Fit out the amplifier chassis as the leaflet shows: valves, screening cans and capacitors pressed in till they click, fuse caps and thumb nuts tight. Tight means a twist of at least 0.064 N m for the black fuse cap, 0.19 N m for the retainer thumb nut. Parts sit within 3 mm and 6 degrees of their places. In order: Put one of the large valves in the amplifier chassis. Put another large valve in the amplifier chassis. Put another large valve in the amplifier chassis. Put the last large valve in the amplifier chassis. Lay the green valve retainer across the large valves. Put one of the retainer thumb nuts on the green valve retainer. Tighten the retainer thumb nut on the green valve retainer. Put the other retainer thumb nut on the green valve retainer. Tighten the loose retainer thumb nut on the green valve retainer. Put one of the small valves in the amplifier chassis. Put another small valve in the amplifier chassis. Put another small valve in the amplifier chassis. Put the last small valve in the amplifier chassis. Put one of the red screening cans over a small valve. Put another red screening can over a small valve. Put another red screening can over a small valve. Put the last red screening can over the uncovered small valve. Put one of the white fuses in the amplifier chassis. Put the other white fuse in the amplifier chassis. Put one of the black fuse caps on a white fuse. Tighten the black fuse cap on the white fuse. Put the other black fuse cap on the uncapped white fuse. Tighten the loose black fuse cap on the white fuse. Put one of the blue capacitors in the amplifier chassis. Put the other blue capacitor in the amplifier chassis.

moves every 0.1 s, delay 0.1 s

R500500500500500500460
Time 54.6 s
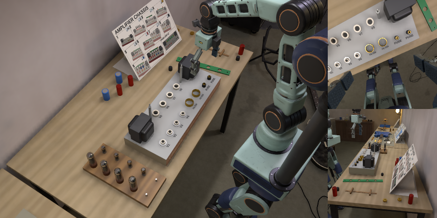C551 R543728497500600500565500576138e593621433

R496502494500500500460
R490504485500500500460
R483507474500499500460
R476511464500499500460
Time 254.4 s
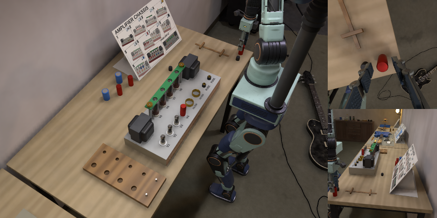C551 R611786596500600499552501585050e606638553

R500506500
hold
hold
hold
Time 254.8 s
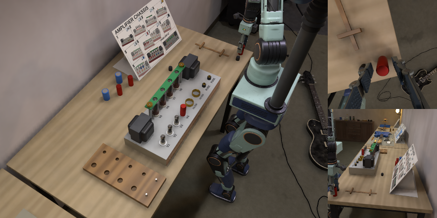C551 R611789596500600500552500585050e606640556

R500500500500500500469
hold
hold
hold
hold
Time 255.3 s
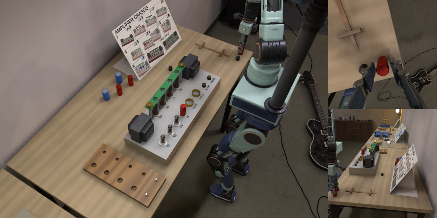C551 R611789596500600500552500585031e606640556

hold
R498494500
R493484499500499500500
R482477496500498500500
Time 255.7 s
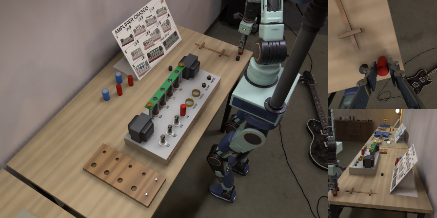C551 R611788596500600500552500585026e606639555

R468476492500497500500
R457477489500497500500
R452478488500496500500
R452479486499495500500
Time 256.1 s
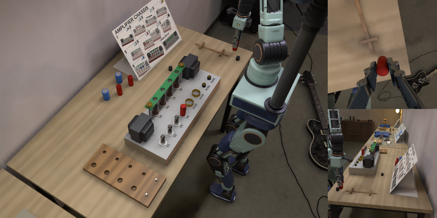C551 R598778593500600501549500587026e599633545

R452479485499495500500
R453479483500496500500
R453478481500496501500
R455478480499495501500
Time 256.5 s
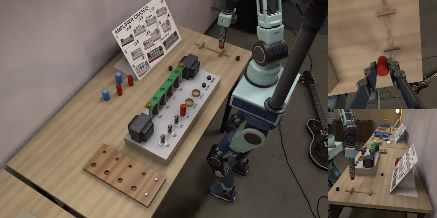C551 R577768587501600501543499590026e592628534

R456477479499495501500
R457477476499495500500
R459476474500495500500
R461476472500495500500
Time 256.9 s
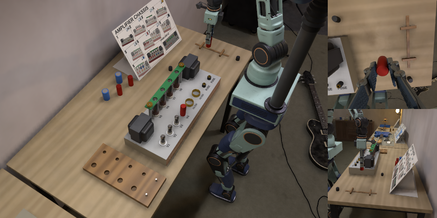C551 R557758577500600500536500593026e589624524

R462476471499495501500
R463476468499494501500
R465477465499494500500
R467480463500494500500
